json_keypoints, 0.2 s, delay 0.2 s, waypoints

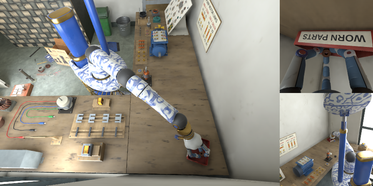R 886 -10 30, 71 0 -70, 21 95 21, 21, tips 0 -18 146, 15 9 146, -17 9 146. Base. Camera 733 -262 812, -38 35 -86, 74 67 -5
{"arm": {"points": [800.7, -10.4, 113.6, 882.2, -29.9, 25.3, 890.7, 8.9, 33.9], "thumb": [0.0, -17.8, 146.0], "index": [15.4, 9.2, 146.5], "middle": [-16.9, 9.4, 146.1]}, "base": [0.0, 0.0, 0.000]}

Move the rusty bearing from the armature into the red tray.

{"arm": {"points": [800.8, -10.5, 113.8, 882.0, -31.2, 25.2, 891.0, 10.0, 34.4], "thumb": [0.0, -18.8, 146.0], "index": [16.8, 10.4, 146.7], "middle": [-18.1, 10.6, 146.2]}, "base": [0.2, 0.0, 0.000]}
